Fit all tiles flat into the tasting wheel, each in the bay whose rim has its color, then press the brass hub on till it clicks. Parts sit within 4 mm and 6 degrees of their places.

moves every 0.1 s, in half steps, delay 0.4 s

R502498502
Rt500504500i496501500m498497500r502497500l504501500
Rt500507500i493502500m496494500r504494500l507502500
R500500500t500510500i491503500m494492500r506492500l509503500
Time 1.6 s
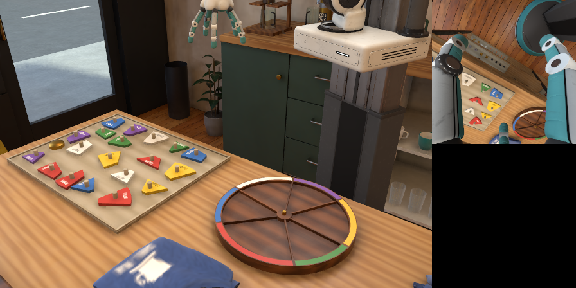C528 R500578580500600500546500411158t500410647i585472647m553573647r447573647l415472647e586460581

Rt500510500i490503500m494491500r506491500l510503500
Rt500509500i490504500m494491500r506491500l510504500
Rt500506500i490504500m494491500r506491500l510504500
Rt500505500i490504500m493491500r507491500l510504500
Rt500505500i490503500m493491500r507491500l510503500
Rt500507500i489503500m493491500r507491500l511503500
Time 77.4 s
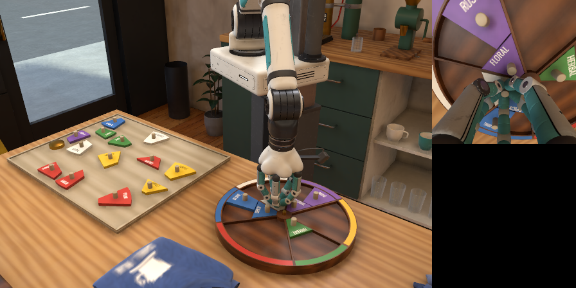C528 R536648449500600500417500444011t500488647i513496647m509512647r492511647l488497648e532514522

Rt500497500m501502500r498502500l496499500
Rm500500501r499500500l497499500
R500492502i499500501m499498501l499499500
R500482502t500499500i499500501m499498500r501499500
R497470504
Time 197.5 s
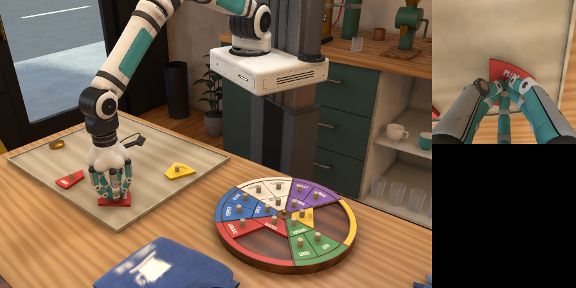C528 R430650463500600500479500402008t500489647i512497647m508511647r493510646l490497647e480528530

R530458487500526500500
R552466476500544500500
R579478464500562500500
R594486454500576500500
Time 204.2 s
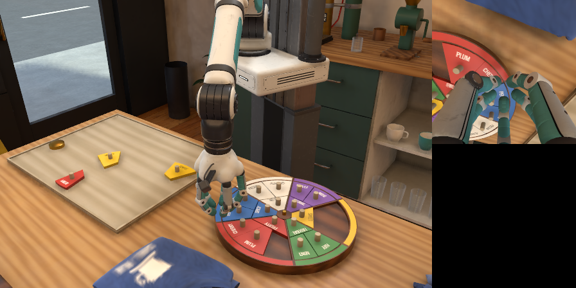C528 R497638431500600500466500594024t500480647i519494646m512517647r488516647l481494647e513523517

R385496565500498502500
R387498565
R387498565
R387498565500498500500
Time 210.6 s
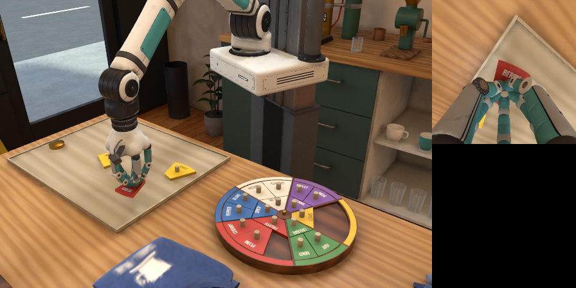C528 R448638457499600501445499584007t500489646i511496646m507510647r493509646l490497646e491518530

R614496441498490500500
R614498441500490498500
R614498441500488498500
R614500441498488500500
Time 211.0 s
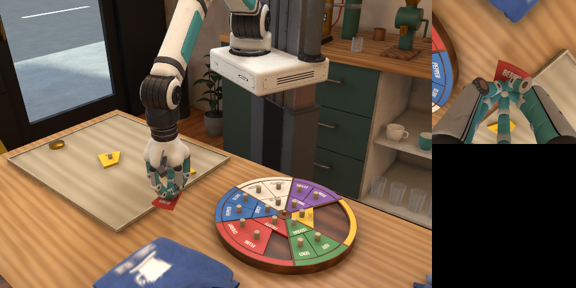C528 R473638443499600501439499579007t500489646i511496646m507510647r493509646l490497646e503519523

R614500441498490500500
R610502442498490500500
R604504445498490500500
R584510456498492498500
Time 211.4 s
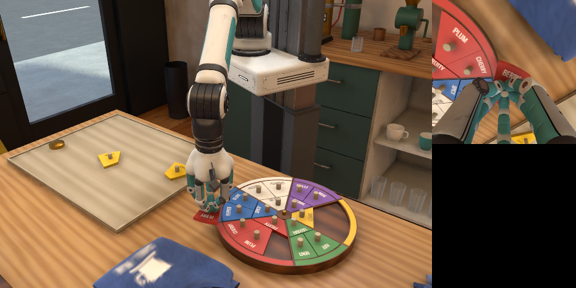C528 R498638429500600501432499573007t500489646i511496646m507510647r493509646l490497646e514525516

R563514469500494498500
R537518484
R517520495498498500500
R506516499
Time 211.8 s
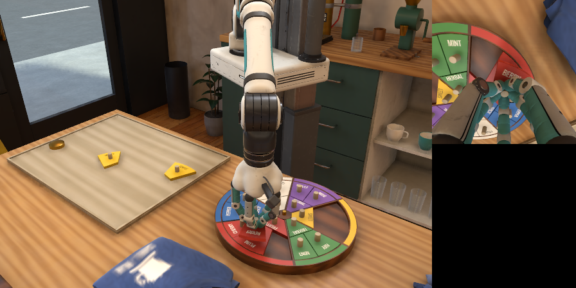C528 R522639416499600501427499568007t500489646i511496646m507510647r493509646l490497646e525536510

R502510502
hold
hold
hold
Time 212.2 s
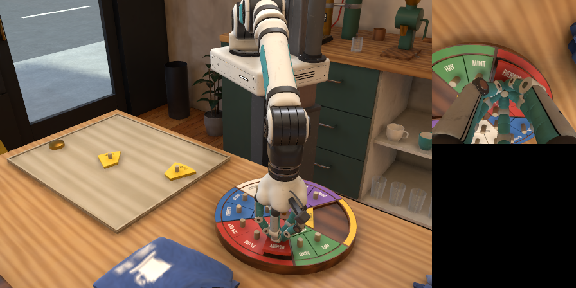C528 R531643411500600501425499566007t500489646i511496646m507510647r493509646l490497646e529546507

hold
hold
hold
R499498506
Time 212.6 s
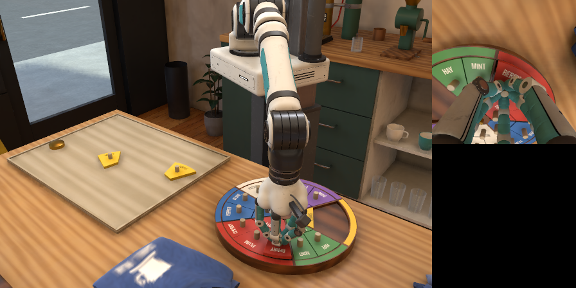C528 R531644411500600500424500565007t500489646i511496646m507510647r493509646l490497646e530546507

hold
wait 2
R503498505491500503500
R505500509485500504500i482506487m488484487l516506489
R504500513481500505500
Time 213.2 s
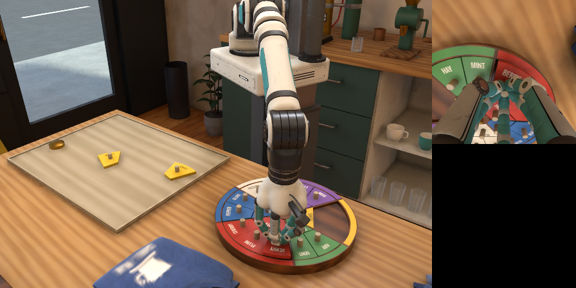C528 R531645411500600500424500565007t500489646i511496646m507510647r493509646l490497646e529546507

R502502510483500503500
R504502511490500502500
R502502510498500502500
R501504504506500499500
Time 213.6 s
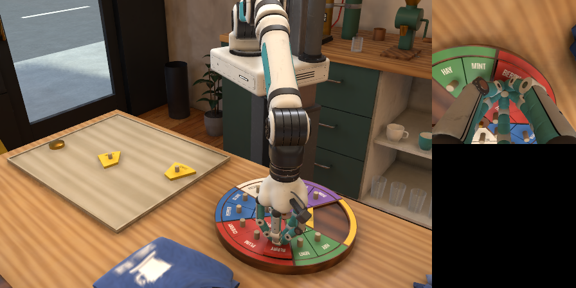C528 R532645411498600493424503565007t500489646i511496646m507510647r493509646l490497646e530541508

R498506498515500496500
R499506496517500497500
R498504498515500496500
R500502500509500497500
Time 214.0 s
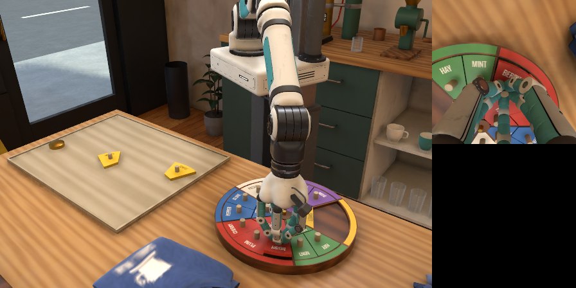C528 R532646413497599488424505565007t500489646i511496646m507510647r493509646l490497646e531534511

R500502502504500499500
hold
hold
Rt500510494i487504491m491487491r509489492l513505492
